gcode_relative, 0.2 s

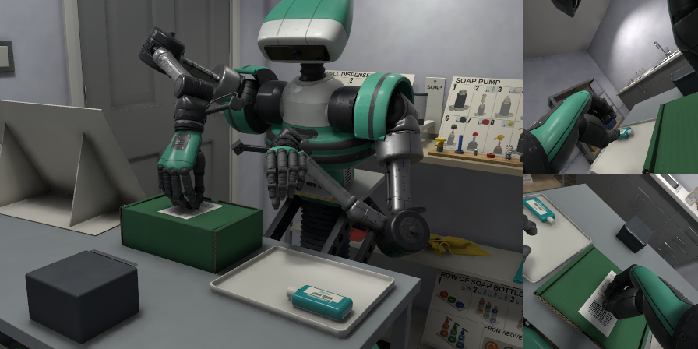R 539 14 98, -24 5 -97, 95 23 -22, 6, tips 15 36 125, 21 57 125, 4 57 125, -12 58 121, -28 60 110. L 501 181 128, 60 41 -69, -57 -39 -72, 18, tips 15 -30 125, 21 -63 125, 4 -63 125, -12 -64 121, -27 -66 109. Base. Camera 1254 696 408, -78 -57 -25, -59 81 2

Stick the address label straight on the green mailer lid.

T1 G91 G1 X-1.9 Y0.5 Z7.9 A0.0 B0.0 C0.0 S6.9
T2 G91 G1 X0.0 Y0.0 Z0.0 A0.0 B0.0 C0.0 S18.4
